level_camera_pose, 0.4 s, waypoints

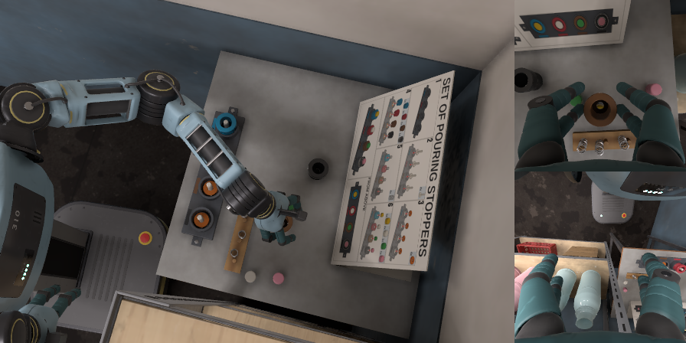R -350 948 -41, 0 100 0, 16 0 99, 112, tips 19 -66 131, 19 66 131, -19 66 131, -19 -66 131. L 62 1209 181, 42 90 -13, -30 0 -96, 42, tips 19 29 131, 19 -29 130, -19 -31 131, -19 31 131. Base. Camera 1295, -1 97 24, 100 1 0
R412737240500600500516500599112t500500500i500500500m500500500r500500500 L515802295542590487470500404042t500500500i500500500m500500500r500500500 B500500500

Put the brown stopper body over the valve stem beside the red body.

L494795306534591475441500420044t500501500i500499500m500501500r500497499
